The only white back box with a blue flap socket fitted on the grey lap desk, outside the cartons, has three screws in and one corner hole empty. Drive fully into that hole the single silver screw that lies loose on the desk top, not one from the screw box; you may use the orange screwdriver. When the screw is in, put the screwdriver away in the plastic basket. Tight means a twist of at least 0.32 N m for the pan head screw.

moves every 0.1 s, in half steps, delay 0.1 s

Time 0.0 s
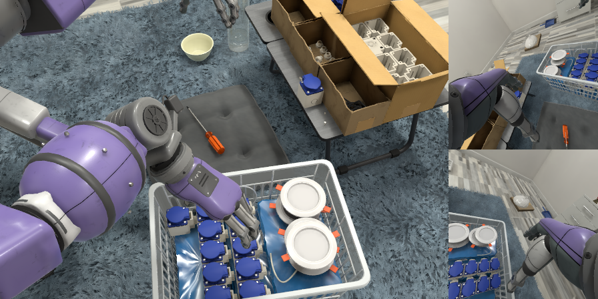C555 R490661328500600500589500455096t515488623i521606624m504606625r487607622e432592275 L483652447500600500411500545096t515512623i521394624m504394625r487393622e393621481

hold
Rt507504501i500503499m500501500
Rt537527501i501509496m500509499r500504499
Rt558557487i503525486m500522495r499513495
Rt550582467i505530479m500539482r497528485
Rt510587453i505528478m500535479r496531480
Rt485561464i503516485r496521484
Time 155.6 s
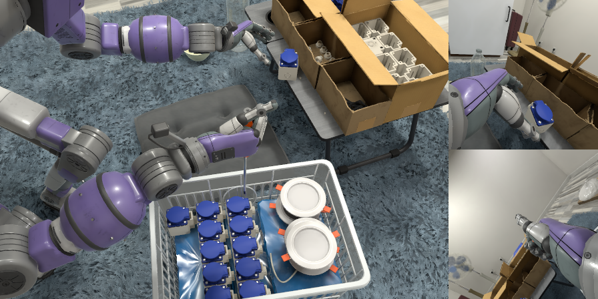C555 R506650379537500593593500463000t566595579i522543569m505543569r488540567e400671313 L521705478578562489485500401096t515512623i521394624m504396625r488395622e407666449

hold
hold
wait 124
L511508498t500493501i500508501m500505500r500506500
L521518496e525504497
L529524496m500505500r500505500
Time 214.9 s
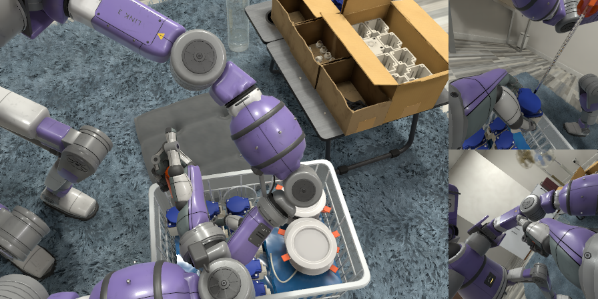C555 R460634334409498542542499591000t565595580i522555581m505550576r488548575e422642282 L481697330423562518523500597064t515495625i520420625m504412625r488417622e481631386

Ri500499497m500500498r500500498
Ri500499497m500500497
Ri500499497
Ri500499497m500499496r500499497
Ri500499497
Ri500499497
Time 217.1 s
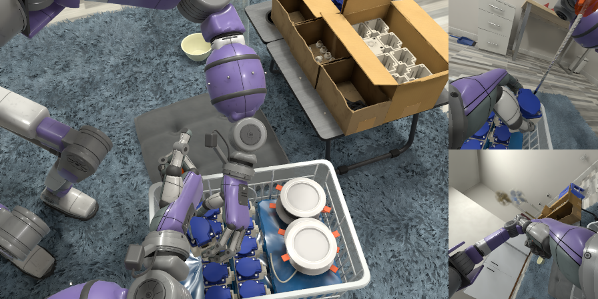C555 R466635342447498585585499553000t565595580i522547572m505544570r488543569e399652273 L479697334434562457445500583064t512495624i521420625m504411625r488416621e482627434

R514502509502542500500i500500496r500500497 L486500509500442500500
R515502507500542502500m500501496r500500497 L486500507500444500500
R515502507500542502500i500500496m500501496r500500497 L485498505500444498500t507462494
R515502507500542500500m500501496r500500497 L485498503500444498500
R515504505500542500500i500501496m500501495r500500497 L485498503498444500500
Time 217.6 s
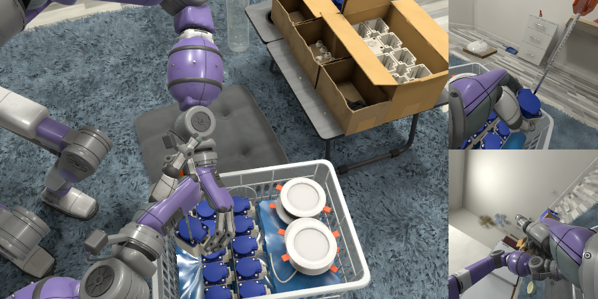C555 R471635345481498598598499519000t566595580i522544570m505542568r488541567e387655271 L476697335464563431411499546064t513495624i521420625m504411625r488416621e469638447

R516504503500542500500i500501496r500500497 L485498501498442500500
R516504503500542500500r500500497 L484498499498442498500e448566487
R514504501500536502500i501501495m500501495r500501496e485470466 L486498497498448498500e458560475
R513504499500530502500r500501496e492472472 L489498495498456498500t507462494e464552470
R510502500500526500500e489504502 L491498496500462500500e466546468
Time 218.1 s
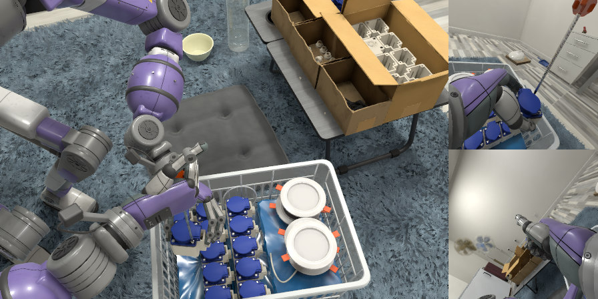C555 R476635345513498599599499487000t566594580i522543569m505541567r488540566e381651266 L474697334499562422400500501064t514495624i521420625m504412625r488416621e457653445

R510502502500528498500i500501495m500502495r500501496e477550548 L491498496500462500500e463550461
R514504501500534500500e465588595 L489498494500454498500e454558447
R517504496500540502500m500502495r500501497e462598629 L488500491500446498500e446562429
R518504492502544502500r500501497 L486498489500444500500e440560417
R516504491502540502500m500502495 L488500489500448500500e442552418
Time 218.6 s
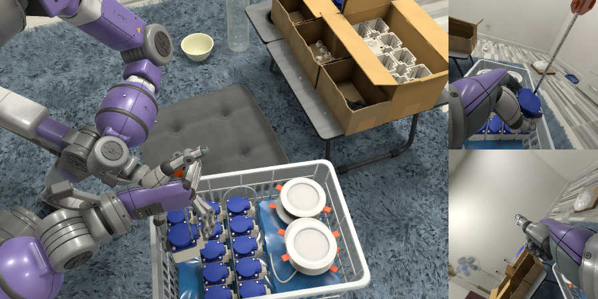C555 R480634345542497591591498458000t567594580i522542568m505540566r488539565e375669288 L472697333531562428408500460064t515495625i521420625m504412625r488417621e445667431

R514506493500532502500i500502495r500501496e480548627 L492500492500458500500e454536429
R509506496500524502500e485532605 L493498494500470500500e468522448
R504504499m500502495 L497498497500484500500e484510470
Ri501502495r500501496 Lt507461494r500504500
hold
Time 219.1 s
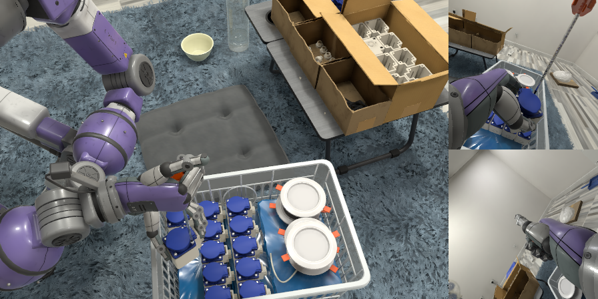C555 R483634343556498583583498444000t567594580i522541568m505539565r488538564e372675306 L471697332546562437419500441064t515495625i521420625m504412625r488417621e438672421

Rm500502495
Rt498501500i500502497m500502497r500501498
Ri500505503m500505505r500502502
Ri500508509m500512515r500509512
Ri500513513m500514517r499514516
Ri500512511m500512514r499513514
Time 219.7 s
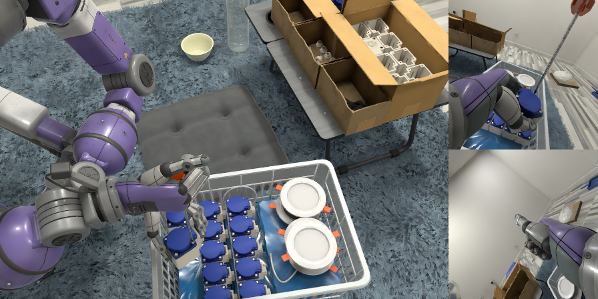C555 R483635343556498583583498444000t566594580i521548577m505549579r488545575e372675307 L471697332546562437419500441064t516495625i521420625m504412625r487417621e438672421

R500502502502502500500t498501500i501509506m500508508r500510508
Rt498501500i501506503m500505504r500506504
Ri500504501m500502501r500501500 Lt501462494i500523496m500511499r501504500
Rt498502500i500500499r500498499
Ri500497498m500499499r500497498
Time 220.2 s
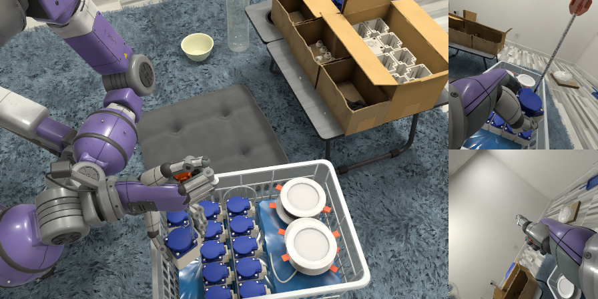C555 R483635343557498582582499443000t564596580i522559584m505557587r488554582e372676308 L471697332546562437419500441064t519495625i521420626m503412626r487418621e438672420

Lt500462493
L500498500
R500500500500496500500t499500500i500499499 L502498500500504498500
R495500503500486500500i501499499 L503498503500518498500t500462493
R491500504500474500500 L508498508500534500500
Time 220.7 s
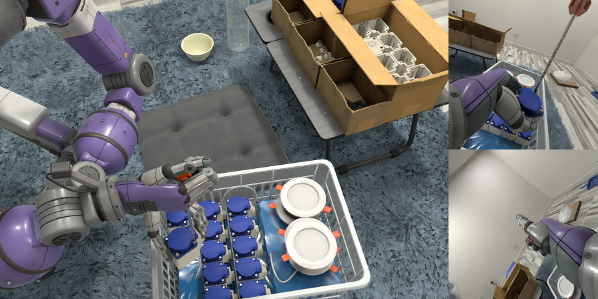C555 R482635344553498585585499447000t564596580i522555582m505556586r488552581e372675304 L471697332544562435416501445064t517494625i521420626m503412626r487417621e439671423

R484500507500462500500i501499499m499499500 L512498511500552500500e558452582
R483498504500456500500 L514498511500560500500e569438589
R485500501500462500500 L512500511500554502500t499462493e558438572
R488500499502470500500i502505502m498498498 L508500508500544502500e543446555
R488500499502472500500 L509498506500540500500e538450541
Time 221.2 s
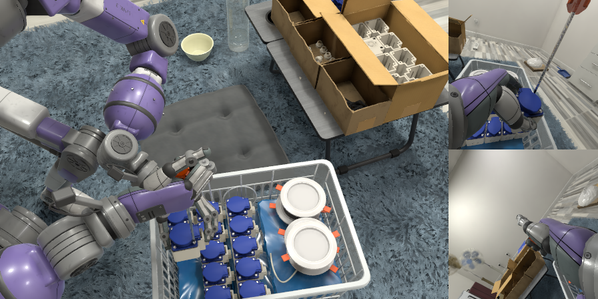C555 R477635346524498597597499476000t564596580i523552580m505557587r488552581e378658273 L473697334510562423401500487064t516495625i521420626m503412626r487417622e453658441

R489502495500470502500i503505503e524444446 L511500505500542500500e539448537
R489500495500468502500t501500500m499500500e515492495 L514500503500546500500e540444533
R484496499500462500500i500497498 L516498503500552500500e543440528
R482498498500456498500 L518500502500560502500e550436517
R480498496502452498500t499500500i500496498m500501501 L518500500500566502500e560430499
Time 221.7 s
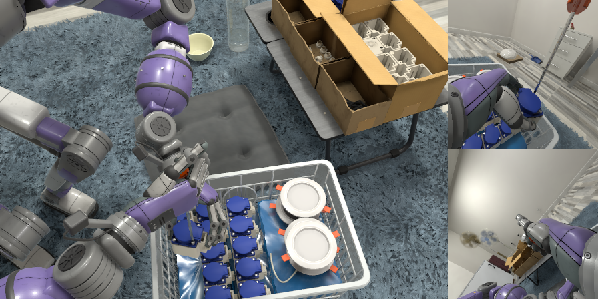C555 R473635345492499600600500508000t565596580i522556582m504553584r488552581e384654269 L475698334475563426405500532064t515495625i521420626m503411626r487417622e464643448

R481498494502452500500m500502501 L519498496500568502500e571426477
R481498492500452500500m500502501 L522496495500570500500
R482498490500450500500i503502501m499502501 L522496493498570500500
R482500488500450500500 L523498491500570500500e562448415
R485500486500450500500i504502501 L519500488502570500500e548468404
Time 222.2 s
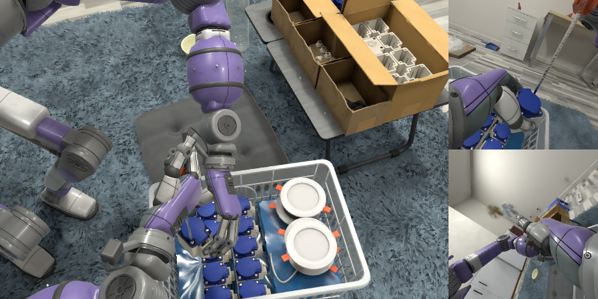C555 R466634342450498587587499550000t564596580i523557583m504553584r488552581e398652273 L478697334436561453442501581064t515495624i521420626m504411626r487417622e482626435

R487500487500450500500i502500500 L515502487502570500500
R487500485498450500500i501499499m499501501 L514500483500570500500
R487500483498450500500i500498499 L510500482500570500500
R491500484500454500500m500502501 L506498483502564500500
R493500486500458500500i500498499 L502498482502560500500
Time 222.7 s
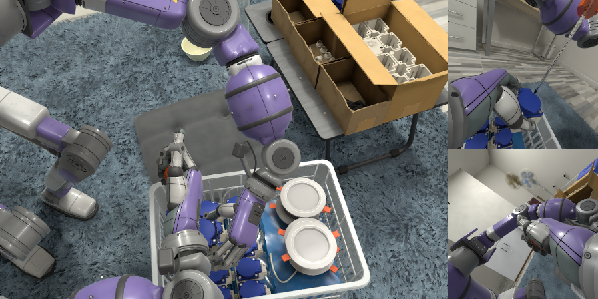C555 R462635337418497557557499582000t564596580i524557583m504554585r488552581e415646279 L481697331421561500500500600064t515495624i521420626m504411626r488417622e486627403

R495500487498466500500 L501500486500548500500
R496500491498474500500 L498500489500534500500
R497500493500482500500i500499500 L499502494500524500500
R499500496500488500500 L497500493500518500500
L497498495500510500500
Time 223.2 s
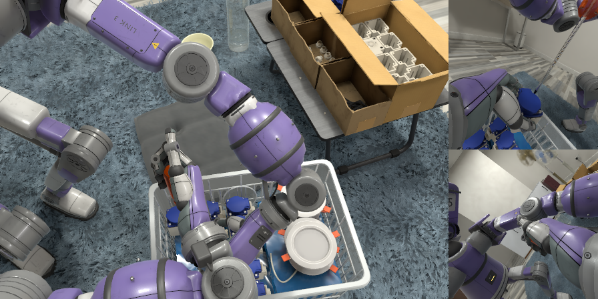C555 R460635333407497538538499593000t564596580i523556583m505555586r488552581e423641284 L481697330425562524530500595064t515495624i521420626m504411626r488417622e475635377

Ri499499499 L498498500t502462494m501512498r501504499
Rm500501501
hold
hold
Rm500493488r500495488
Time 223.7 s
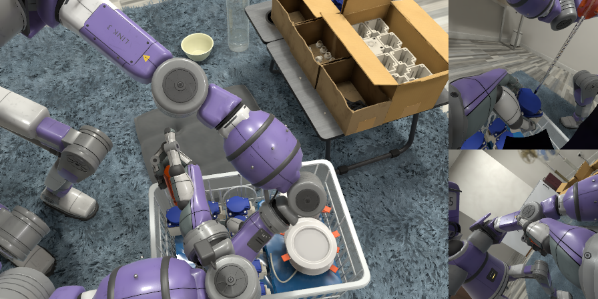C555 R460634334407498537537500593000t564596580i522555582m505557587r488551581e424641284 L481697330425562525532500595064t515495625i521420626m504411626r488416621e474635375

Rm500493488r500495488
Rm500494488r500501500
Rm499500500r501500500
Ri500499499m500500499
Ri500499498r500500499 Lt503462494i499522495
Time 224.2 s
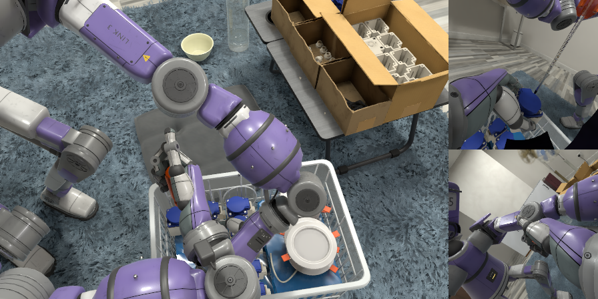C555 R460634334407498537537500593000t564595580i522555582m505551578r488548576e424641284 L481697330425562525531500595064t515495625i521420626m504411626r488416621e474635375

R498500500500498500500i500499497r500500498
Ri500499497m500499497r500499497
R500500500i500499497
Ri500499497m500499496
Ri500499497r500499497
Ri500499497
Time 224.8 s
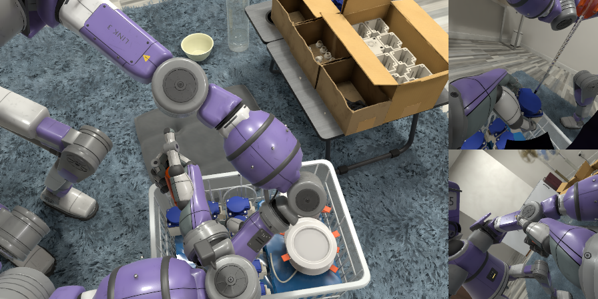C555 R460634333407498537537499593000t565595580i522553577m505550576r488546574e424641284 L481697330425562525531500595064t516495625i521420625m504412626r488417621e474635375

Ri500499497m500499496
Rr500499497
R500500502500502500500i500499497 L502500500502498500500e512492519
R499500504500508500500 L501500504502490500500e542476560
R501500504500512500500i500499497m500499496r500499497 L499498506500484500500
R502500509500518500500 L498498510500474500500
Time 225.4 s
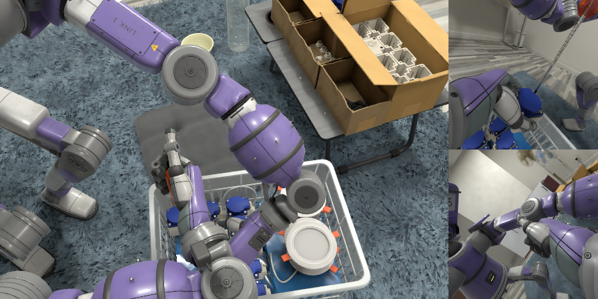C555 R460635334409498542542499591000t565595580i522551576m505548575r488544573e422643283 L481697330424561520525499597064t516495625i521420625m504412626r488417621e480632385

R504500511500528500500i500499497 L499498512500460500500
R505500513500536500500m500499496r500500497 L499498516500450500500
R507500514500540500500i500499497 L496496518498442500500
R507502514500542500500i500499497r500500497 L495498515498440500500
R509502514500542500500i500499497m500500496r500500497 L493498515500440500500
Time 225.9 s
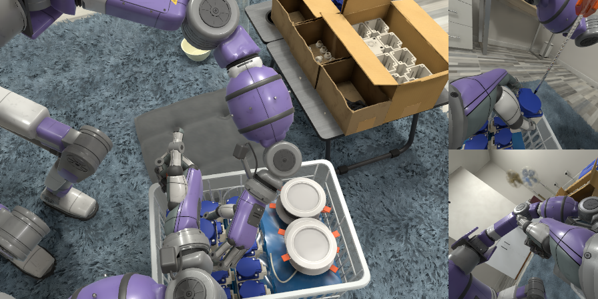C555 R463635339426498568568499574000t565595580i522549574m505546572r488543570e410649277 L480697332423562485481500598064t514495625i521420625m504412626r488416621e487626415

R510502512500542500500i501499497r500500497 L491498514500440500500
R512502513502542502500i501500496m500500496r500500497 L489498514500440500500
R512502511502544502500i500500496m500500496 L487498512500442500500
R514502509500544500500i500500496r500500497 L486498509498440500500t507462494r500504500
R514502509500544500500m500500496 L486498507498440500500
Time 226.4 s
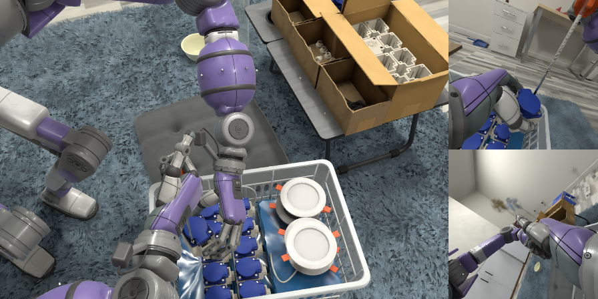C555 R467635343456498590590499544000t565595580i522545571m505543570r489541568e395654274 L478697334441562448434500575064t513495624i521420625m504411626r488416621e480628438

R514504509500544502500i500500496r500500497 L484500509500440500500
R515504507500544500500m500500496 L485498505500442500500
R517504506502544500500r500500497 L485498505500440498500
R518504504502544500500i500501496m500501496 L485498503500440498500e432570512
R518504504500544502500i500501496m500501496r499500497 L484498499498440500500t507462494m499512498r500504500e440568493
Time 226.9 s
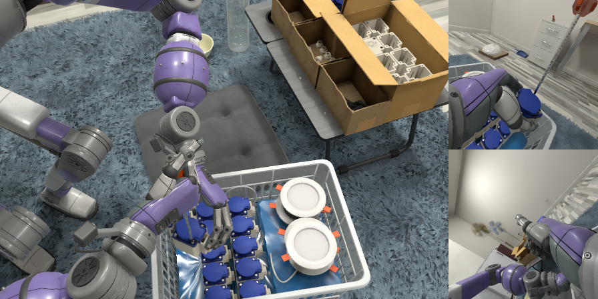C555 R473635345493498600600499507000t566595580i522543570m505541568r489540567e383657272 L475698335476563426405499531064t514495624i521420625m504411626r488416621e463644449

R516504501500542502500m500501495 L484496497498442500500e445566478
R514504501500538500500i501501496r500500497e481488484 L485496495498446498500e448564468
R512502503500532500500r500500497e479522520 L487498495498452498500e451560461
R512502503500534500500i500501496m500501495e470564571 L487498493498450500500e449562450
R517504498500540500500i500501495r500501497 L485498493500444500500e441566434
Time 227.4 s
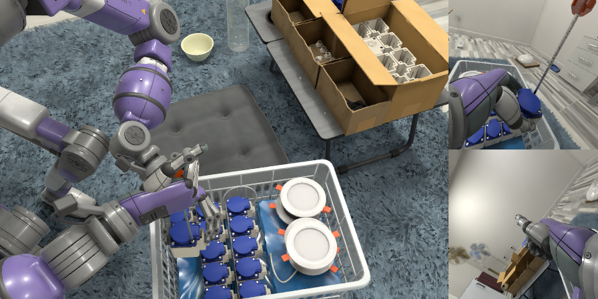C555 R477634346525498597597498475000t566595580i522542569m505540567r488539565e378660274 L473697334512562423401500485064t514495625i521420625m503411626r487417621e450660441

R520506492502546502500r500501497 L486500491500440500500e436566418
R520506492502546502500r500501497 L487500487500440498500t508462494r500504500e434560408
R516506491502542502500i500501495m500501495r500501497 L488498487500446498500e439546413
R513506495500534502500r500501497 L492498490500458500500e463528426
R509506498501522504500r500501497 L495498495500474500500e487512454
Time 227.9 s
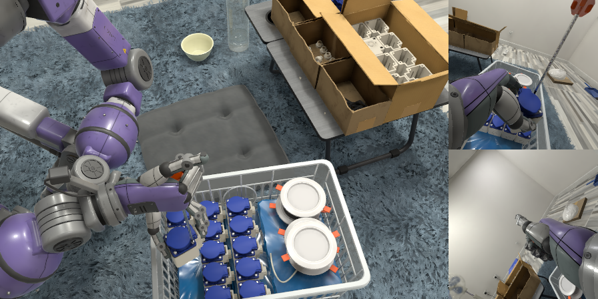C555 R483634344556497583583498444000t567594580i522541568m505539566r488538564e372675306 L471697332546562437419501442064t515495625i521420625m503412625r487417621e435673421

Rm500502495r500501497
Ri501502495r500501497 L500498498
R502506500500502502500
Rt498501500i501501496m500501495r500501497
Ri500502498m500503498r500502499
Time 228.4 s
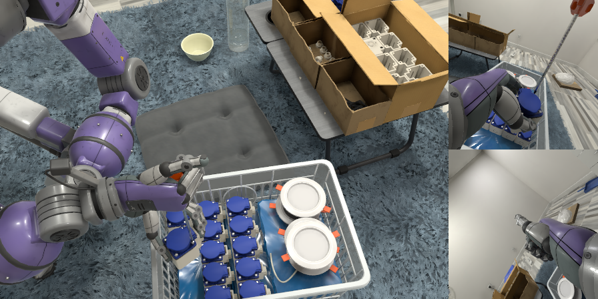C555 R483634343559498581581498441000t567594580i522540567m505539565r488537563e372676309 L471697332549562439421501438064t516495625i521420625m503412625r487417621e435673419

Rt498501500i500506504m500506507r500505507
Rt499501500i500513513m500513517r500513516
Rm500515518r500511514 Lt505462494
Rt498501500i500510508m500514514r499509510
Rt497502500i500507504r499506505
